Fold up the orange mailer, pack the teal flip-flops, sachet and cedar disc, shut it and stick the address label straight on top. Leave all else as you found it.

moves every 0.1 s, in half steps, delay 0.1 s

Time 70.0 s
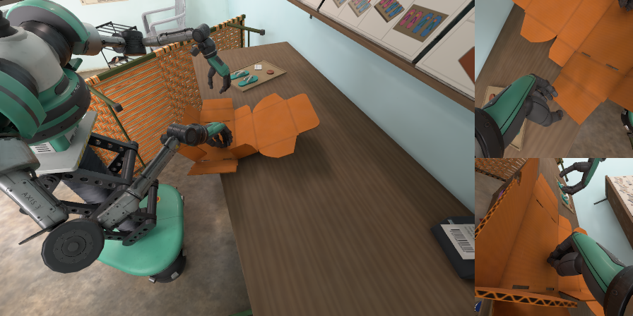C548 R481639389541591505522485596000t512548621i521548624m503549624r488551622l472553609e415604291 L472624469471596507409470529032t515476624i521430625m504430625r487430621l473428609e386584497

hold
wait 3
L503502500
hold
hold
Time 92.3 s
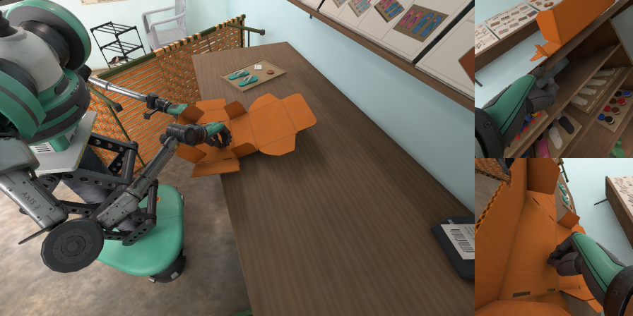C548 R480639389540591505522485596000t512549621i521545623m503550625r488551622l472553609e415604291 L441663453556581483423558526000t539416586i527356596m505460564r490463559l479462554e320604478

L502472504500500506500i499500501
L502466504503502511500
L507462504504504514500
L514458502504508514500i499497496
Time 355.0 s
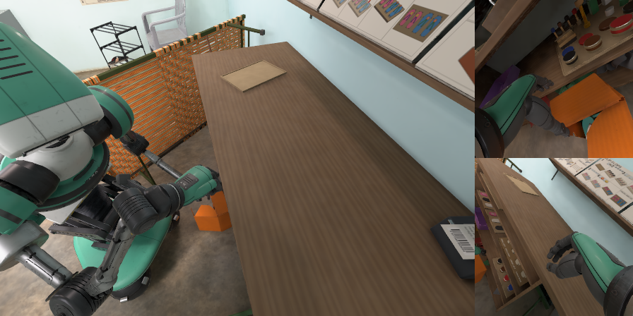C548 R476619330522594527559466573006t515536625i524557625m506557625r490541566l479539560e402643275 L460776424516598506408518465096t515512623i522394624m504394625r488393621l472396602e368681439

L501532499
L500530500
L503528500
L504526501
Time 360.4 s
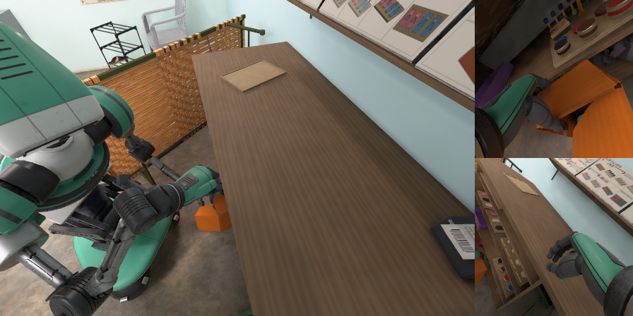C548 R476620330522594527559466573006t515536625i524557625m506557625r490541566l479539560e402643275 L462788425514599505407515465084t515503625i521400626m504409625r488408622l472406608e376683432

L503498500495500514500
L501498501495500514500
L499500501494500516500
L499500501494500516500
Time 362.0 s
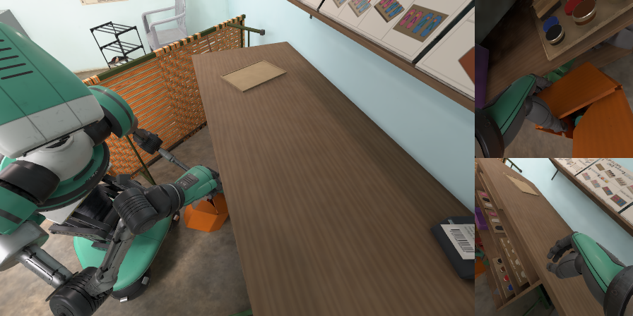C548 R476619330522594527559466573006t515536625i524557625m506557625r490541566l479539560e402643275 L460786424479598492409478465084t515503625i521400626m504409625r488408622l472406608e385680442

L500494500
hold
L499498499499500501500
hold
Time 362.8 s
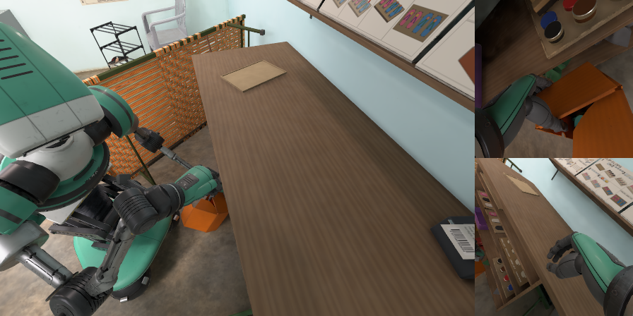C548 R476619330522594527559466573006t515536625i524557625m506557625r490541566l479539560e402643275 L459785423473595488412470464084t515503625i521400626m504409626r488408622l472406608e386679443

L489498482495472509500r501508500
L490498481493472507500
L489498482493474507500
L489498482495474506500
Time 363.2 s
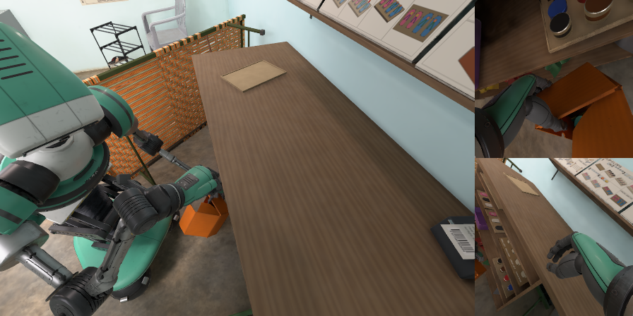C548 R476619330522594527559466573006t515536625i524557625m506557625r490541566l479539560e402643275 L457785419471593478423464448081t514501625i520401626m504409626r487408622l472406608e385681439

L488500481495472506500
L486500479495472506500
L485500481495474506500
L486500479495474503500
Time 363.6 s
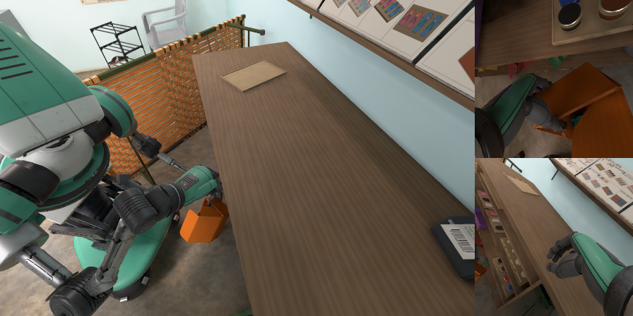C548 R476619330522594527559466573006t515536625i524557625m506557625r490541566l479539560e402643275 L454785415473591468437459434081t514500625i520400626m504409626r488408622l472406608e384682435

L486500479495472503500
L482500478495472503500
L482502478496472502500e485502487
L482502478496472502500e487502488
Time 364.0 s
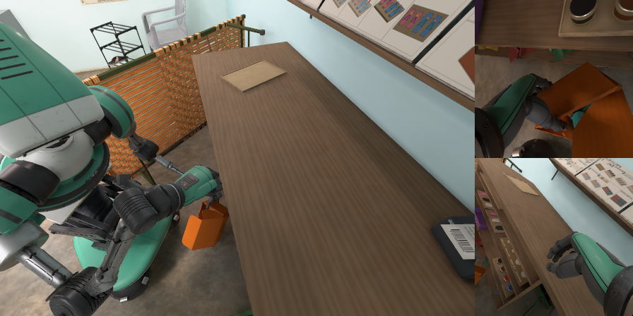C548 R476620330522594527559466573006t515536625i524557625m506557625r490541566l479539560e402643275 L451785410479589460453455425081t514500625i520400626m504409626r488408622l472406608e381683431

L482500478494472500500e487500494
L481500480494472500500e490500502
L481500480496472502500e492498506
L479500481496472502500e492500506
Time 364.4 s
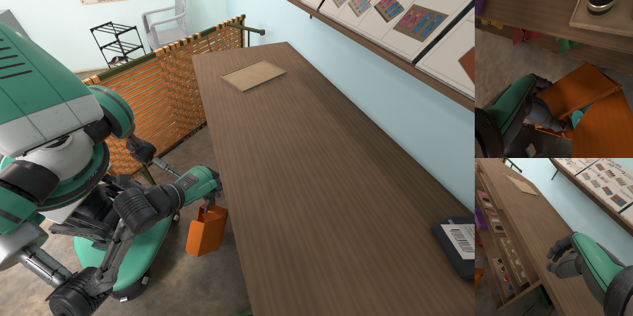C548 R476619330522594527559466573006t515536625i524557625m506557625r490541566l479539560e401643275 L447786405488588454470452418081t514500625i520401626m504409626r488408622l472406608e378683430

L479500481494472500500e490498508
L479498481496472499500e490498505
L479498481497472500500e487500499
L479500481496472502500e487502499
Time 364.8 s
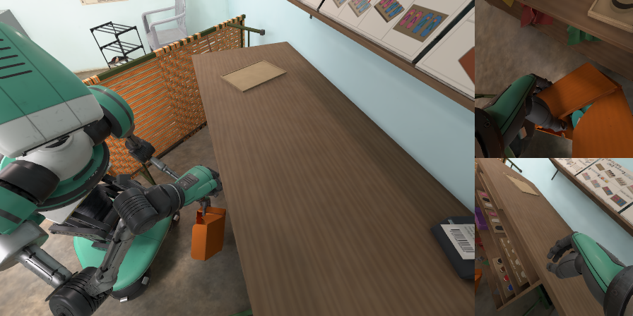C548 R476619330522594527559466573006t515536625i524557625m506557625r490541566l479539560e401643275 L443786401498587450488450414081t514500625i520401626m504409626r488408622l472406608e376683431

L478500483494472500500e489500503
L478498483496472499500e490498505
L478496483497472500500e490498505
L476498481497472500500e487502496
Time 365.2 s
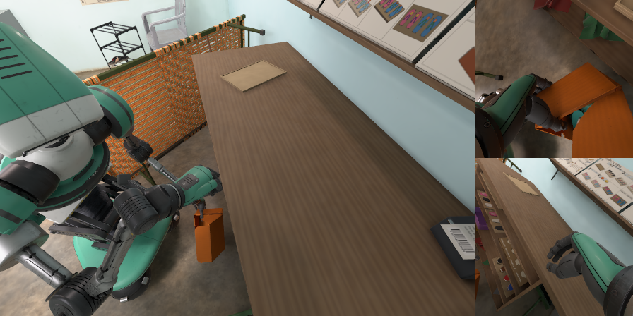C548 R476619330522594527559466573006t515536625i524557625m506557625r490541566l479539560e401643275 L439786397509585449507448415081t514500625i520401626m504409626r488408622l472406608e373683431

L478498483497474500500e481502491
L488498489497484500500
hold
hold
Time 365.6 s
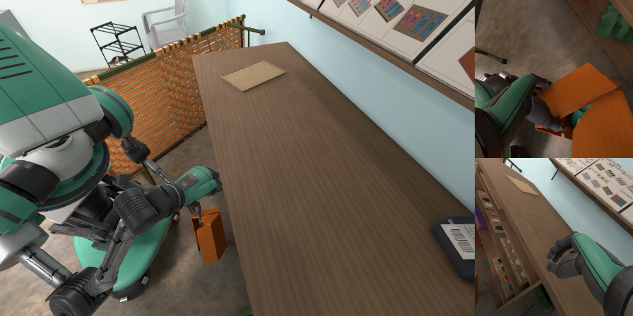C548 R476620330522594527559466573006t515536625i524557625m506557625r490541566l479539560e401643275 L435786394518585450522447418081t514500625i520401626m504409626r488408622l472406608e370683430

L500498500499500499500
hold
hold
R497492500 L501494499e497496495
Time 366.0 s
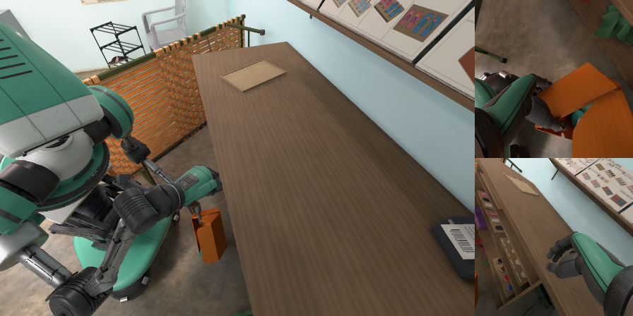C548 R476619330522594527559466573006t515536625i524557625m506557625r490541566l479539560e401643275 L435786394518585450522447418081t514500625i520401626m504409626r488408622l472406608e370683430

R497482500e494480500 L501484499499500499500e492486485
R497472500e492468500 L504474498e490476481
R496466502499500499500e487458502 L503466500500500497500e492466479
R497460500e483450504 L503460500e495456479
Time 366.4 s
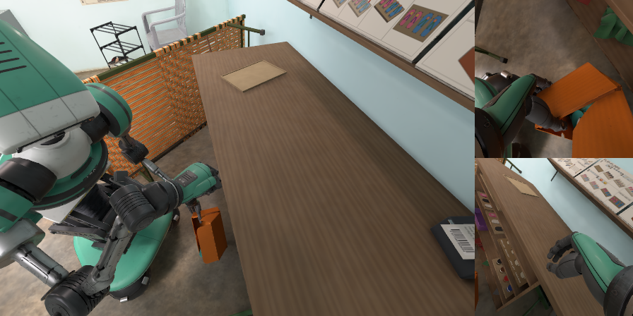C548 R476616330522594527559466573006t515536625i524557625m506557625r490541566l479539560e401639275 L436783393518584449522446419081t514500625i520401626m504409626r488408622l472406608e369681427

R497452500e482442505 L501454499e495450479
R499448501e483440507 L501448499499500499500e492448482
R499446501501500499500e485440508 L499446499e489448485
R499452501e483444507 L499452501e496448486
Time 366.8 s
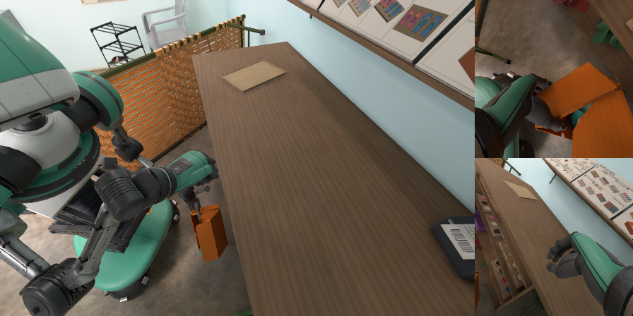C548 R475605330522594526559466573006t515536625i524557625m506557625r490541566l479539560e397627276 L436773393519584449521446419081t514500625i520401626m504409626r488408622l472406608e367670423

R500456500e483444507 L497456500e501448487
R500458500e485444508 L500456500e502448489
R500458500e485446508 L500456500e502448489
R500462500e485448508 L499460499e505448488
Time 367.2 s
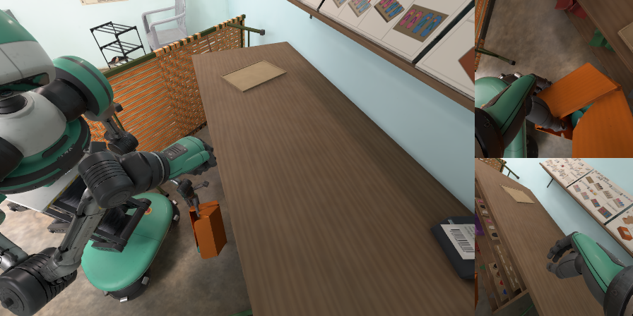C548 R475595330523594527559465573006t515536625i524557625m506557625r490541566l479539560e394614278 L436763393519584449521446419081t514500625i520401626m504409626r488408622l472406608e367659420

R500460500e486446509 L499460501e505448491
R500456500e488444508 L500456500e502448491
R499458501e488446508 L500456500i500518503m501514499r500508500e505450491
R499458501e489448509 L500456500e504450493
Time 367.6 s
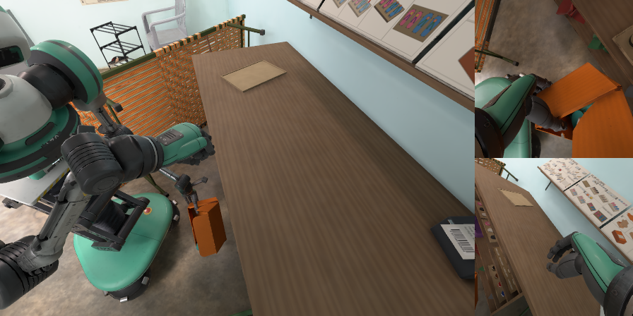C548 R475586330523594527559465573006t515536625i524557625m506557625r490541566l479539560e391602279 L436754393519584449521446419081t514500625i520401626m504409626r488408622l472406608e368648418

R500460500e489448509 L499458501e504450493
R500458500e489448509 L497458500e504450493
R500460500e489448509 L497460500e507450493
R500458500e490448508 L497458500e505450494
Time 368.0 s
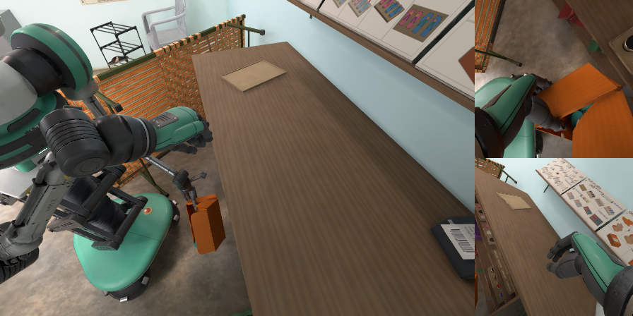C548 R475577330523594527559465573006t515536625i524557625m506557625r490541566l479539560e388591281 L436745393519584450521446419081t514500625i521401626m504409626r487408622l472406608e369637416

R500460500e490448508 L499458499e508450494
R500460500e492448509 L500458500e508448494
R500460500e492448509 L499458501e508448494
R500456500500500500500e493446510 L497454500e504450496
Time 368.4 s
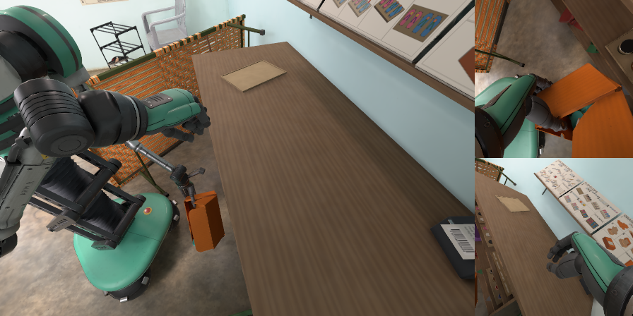C548 R475568330523594527559465573006t515536625i524557625m506557625r490541566l479539560e386579283 L436736393519584450521446419081t514500625i521401626m504409626r487408622l472406608e371625415

R500456500e493448510 L497456500e505448497
R499458499e493448510 L497458500500502500500e508448497
R500460500e493450507 L499458501e510448495
R501458499e495448509 L500456500499500501500e507450495
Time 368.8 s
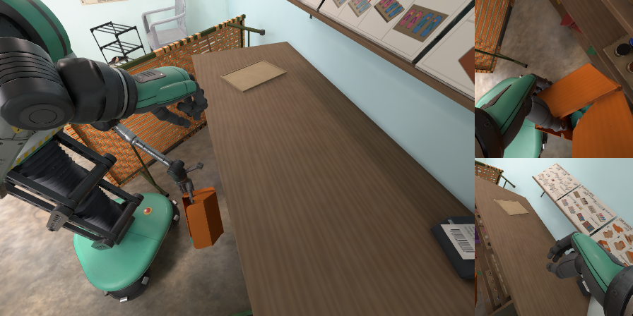C548 R475559330522594527559465573006t515536625i524557625m506557625r490541566l479539560e384568285 L436727393519584450521446418081t514500625i521401626m504409626r487408622l472406608e372614414

R500458500499500501500e496450510 L497456500e505452497
R500460500e495452509 L497458500e507450498
R500462500500500500500e495454509 L497460500e514448496
R501468499e493458507 L499464501500500500500e527440494
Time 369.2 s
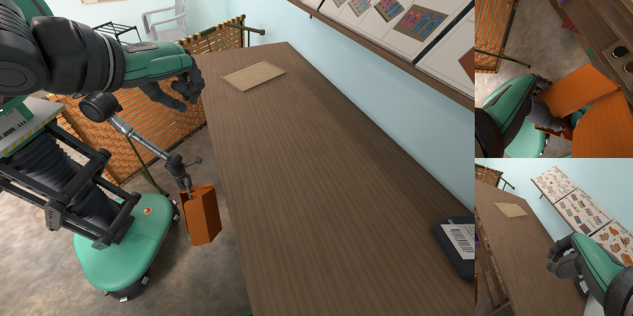C548 R476550330522594526559466573006t515536625i524557625m506557625r490541566l479539560e383557287 L435717393518584449522446418081t514500625i521401626m504409626r487408622l472406608e374603413

R501474499e493462507 L497472500e546434490
R500482500e495474506 L500480500e539450492
R500490500e499488504 L499490501e518476498
R500496500 Le504498498
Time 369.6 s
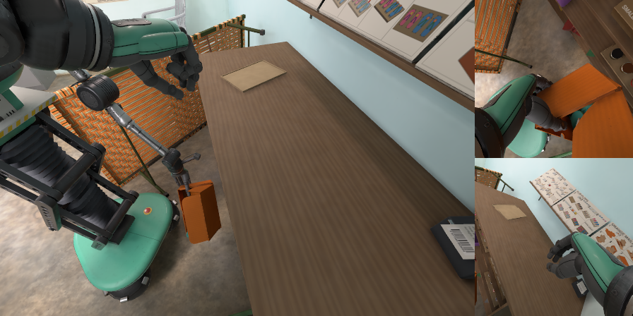C548 R476545330522594526559466573006t515536625i524557625m506557625r490541566l479539560e382549289 L435711393518584450522446418080t514500625i521401626m504409626r487408622l472406608e382590411

R500496500 Le500504500
Le499504501
Le499502501
Le499502499
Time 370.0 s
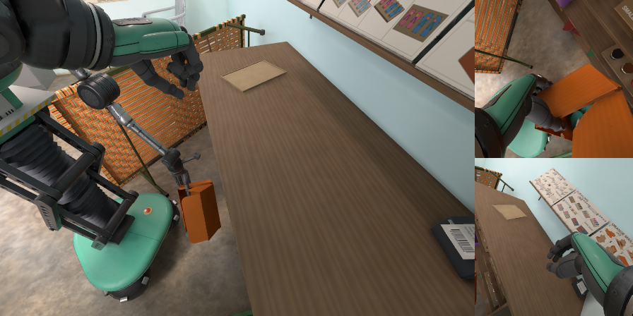C548 R476545330522594526559466573006t515536625i524557625m506557625r490541566l479539560e382549289 L435711394518585450522447418080t514500625i521401626m504409626r487408622l472406608e382589411

Le499502499
Le499502501
R500500500 L499496501
L496484502496500499500
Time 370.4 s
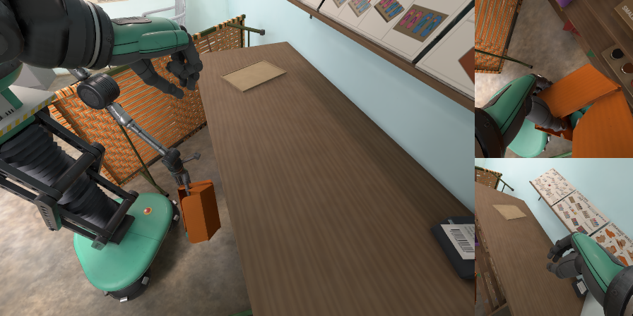C548 R476545330522594526559466573006t515536625i524557625m506557625r490541566l479539560e382549289 L435711394518585450522447418080t514500625i521401626m504409626r487408622l472406608e382589411

L491474498491498498500
L490468496490498496500
L489464498491500495500e435522528
L489454498488500495500e434518543
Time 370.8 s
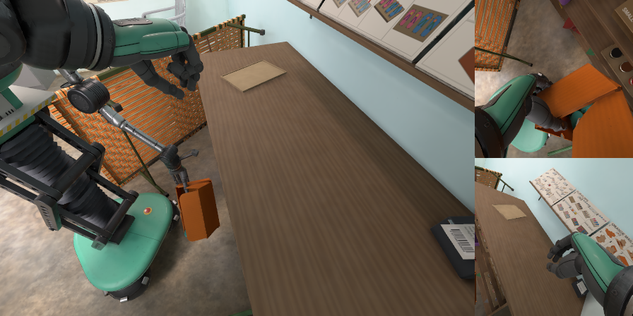C548 R476545330522594526559466573006t515536625i524557625m506557625r490541566l479539560e382549289 L433706393519582447522443421080t515500625i521401626m504409626r487408622l472406608e368595414

L486442495486498495500e433514553
L486436495483498495500e439508558
L484436494481498494500e451502564
L487438494481500494500e464498567
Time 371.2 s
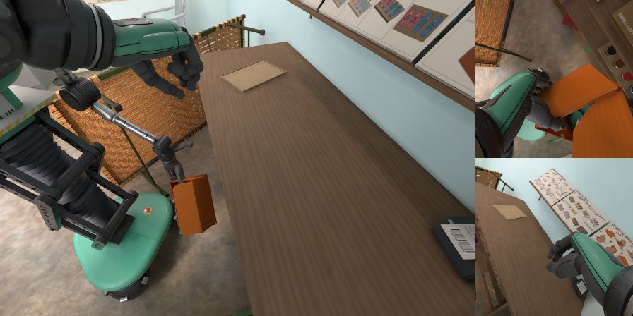C548 R476545330522594527559466573006t515536625i524557625m506557625r490541566l479539560e382549289 L430695392522577440521436426080t515500625i521401626m504409626r487408622l472406608e354598424

L488438492481500494500e474494568
L491436492481500494500e482490568
L494436492481500494500e483488555
L497438492481502494500t500472501i498518503m501513498r501509501e479492538
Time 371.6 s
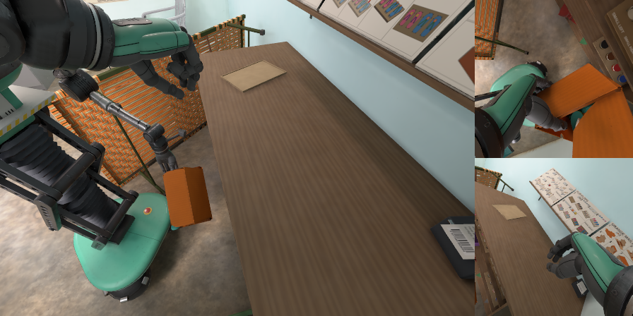C548 R476545330522594527559466573006t515536625i524557625m506557625r490541566l479539560e382549289 L427681390525568431519427434080t515500625i521401626m504409626r487408622l472406608e348597438

L495438490480502495500e477494528
L498436490481502497500
L502436491483502495500i499519503r501507500
L504438490483502495500
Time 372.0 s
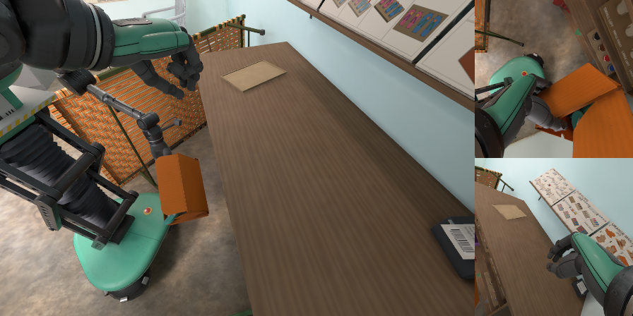C548 R476545330522594526559466573006t515536625i524557625m506557625r490541566l479539560e382549289 L426667387526558423516419444081t515500625i520400626m504409626r487408623l472406608e343595445

L505438488483504495500
L506438487483504495500
L508438488483502495500
L512438487483504495500
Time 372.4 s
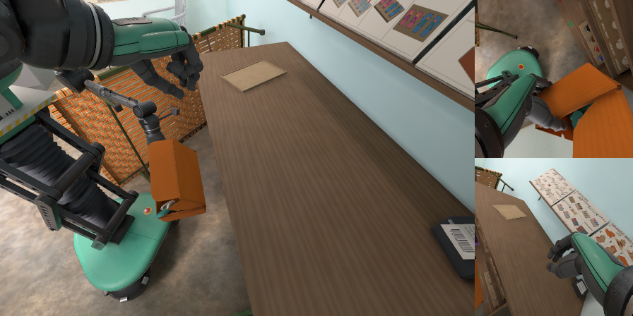C548 R476545330522594526559466573006t515536625i524557625m506557625r490541566l479539560e382549289 L426653384526548416513412454080t515500625i520401626m504409626r487408622l472406608e340594448

L515438486484504497500e511496512
L516440488486504498500
L518440486486504498500
L519440488486504498500
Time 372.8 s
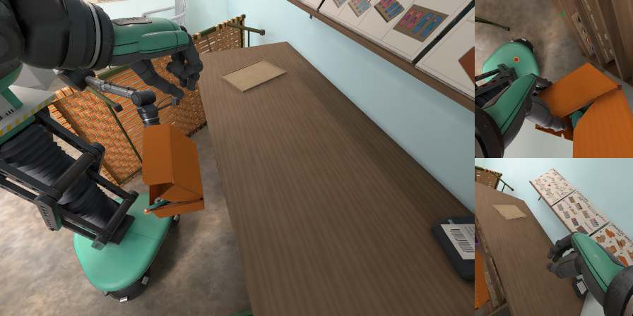C548 R476545330522594526559466573006t515536625i524557625m506557625r490541566l479539560e382549289 L429640381524538411510408463080t515500625i520401626m504409626r487408622l472406608e342593450

L519440488487504496500
L521440486486504495500
L521442486486504498500
L522444487486504498500t498472501
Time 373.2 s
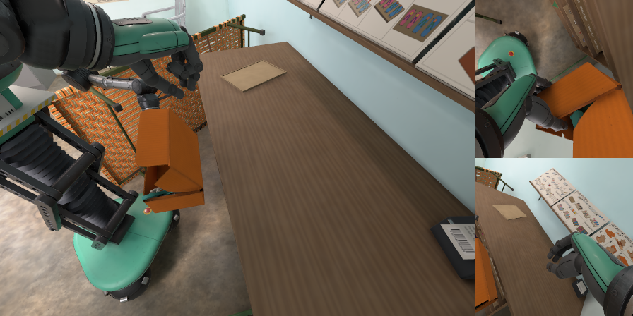C548 R476545330522594526559466573006t515536625i524557625m506557625r490541566l479539560e382549289 L433627378522530407507404471080t515500625i520401626m504409626r487408622l472406608e346594450

L518454489489502498500
L508474494
L501492499
hold
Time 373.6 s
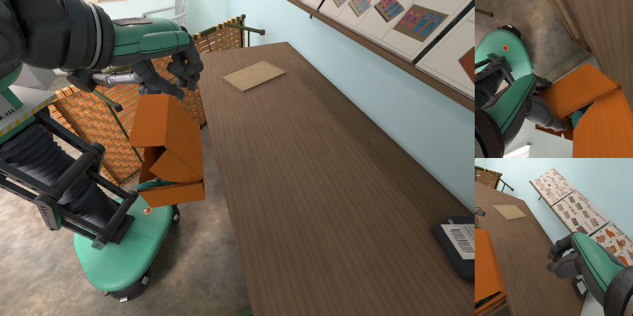C548 R476545330522594526559466573006t515536625i524557625m506557625r490541566l479539560e382549289 L437617376521523405506403478081t514500625i520401626m504409626r487408622l472406608e350594449

L500498500
B501500502
B505500510
B511499523
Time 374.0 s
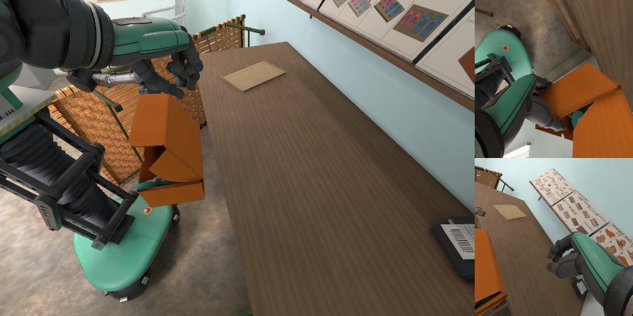C548 R476545330522594526559466573006t515536625i524557625m506557625r490541566l479539560e382549289 L437617376521523405506403478081t514500625i520401626m504409626r487408622l472406608e350594449

B519499537
B525499550
B530500560
B533500568
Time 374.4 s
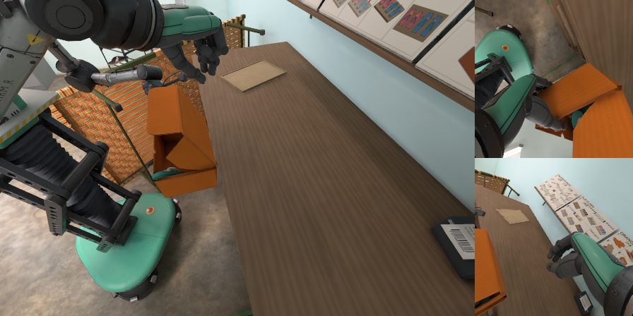C548 R486544343519594529551465579006t515536625i524557625m506557625r490541566l479539560e398549293 L442617385531523408508403479081t514500625i520401626m504409626r487408622l472406608e349594448

B536500572
B536499573
B535499570
B532500565
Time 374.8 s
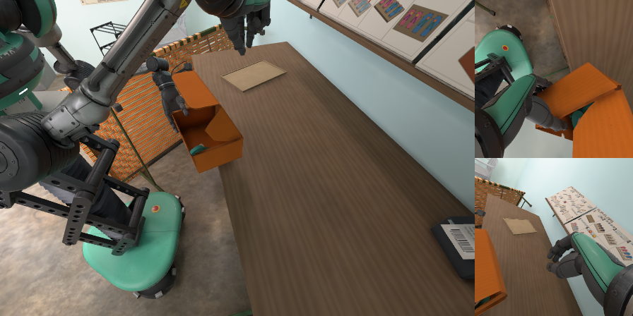C548 R504545374512594532533466588006t515536625i524557625m506557625r490541566l479539560e428549306 L452617405550523416513403481081t514500625i520401626m504409626r487408622l472406608e347594447

B528500556
B522499545
B515499531
B508500516
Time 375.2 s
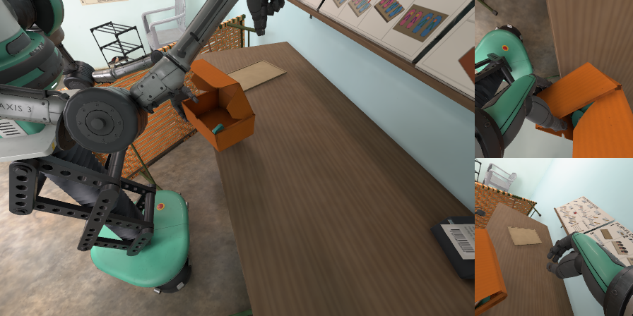C548 R514545401507594533518466592006t515536625i524557625m506557625r490541566l479539560e449549320 L457617423563523426516403483081t514500625i520401626m504409626r487408622l472406608e346594445

hold
hold
hold
hold
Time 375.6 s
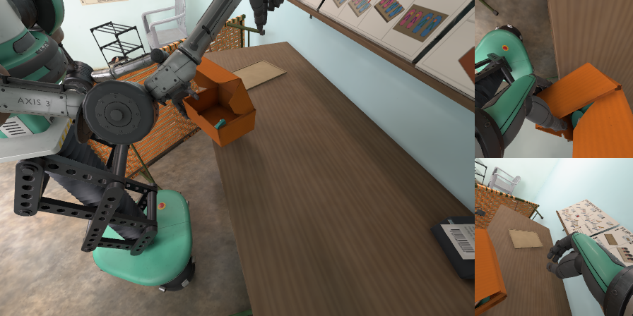C548 R514545405506594534515466593006t515536625i524557625m506557625r490541566l479539560e452549323 L457617425565523428516403484081t514500625i520401626m504409626r487408622l472406608e345594445

hold
hold
hold
L500500497
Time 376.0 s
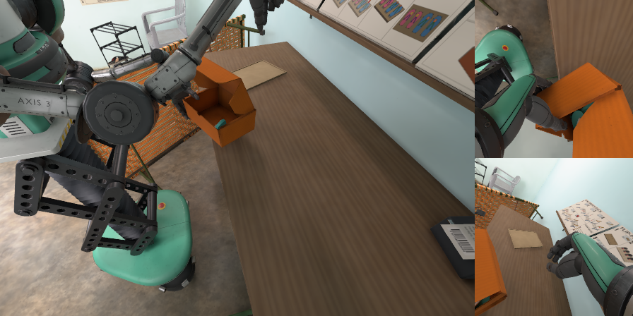C548 R514545405506594534515466593006t515536625i524557625m506557625r490541566l479539560e452549323 L457617425565523428516403484081t514500625i520401626m504409626r487408622l472406608e345594445

L503506484
L508512473
L511520470500500497500
L513526471498498496500i500518503
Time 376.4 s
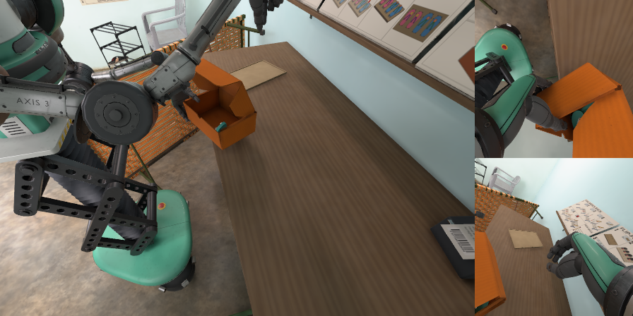C548 R514545405506594534515466593006t515536625i524557625m506557625r490541566l479539560e452549323 L458619422565523428516403484081t514500625i520401626m504409626r487408622l472406608e346595444

L510530477
L509532481
L506532484498500496500
L504532490
